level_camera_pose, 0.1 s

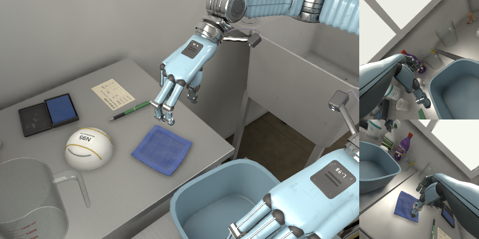R 8 499 527, 1 100 0, -68 1 -74, 72, tips 16 45 128, 26 134 127, 6 134 127, -10 63 71, -21 60 63. L 134 440 200, 0 100 0, 88 0 47, 108, tips 16 -23 126, 25 -155 127, 7 -155 127, -11 -156 122, -28 -156 103. Camera 1522, 1 72 70, 100 -1 0
R502625382501600500432501426072t500500500i500500500m500500500r500500500l500500500 L533610300500600500588500547108t500500500i500500500m500500500r500500500l500500500

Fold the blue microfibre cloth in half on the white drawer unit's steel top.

R495629376500600500438500421063t500505500i500495500m500495500l501500500
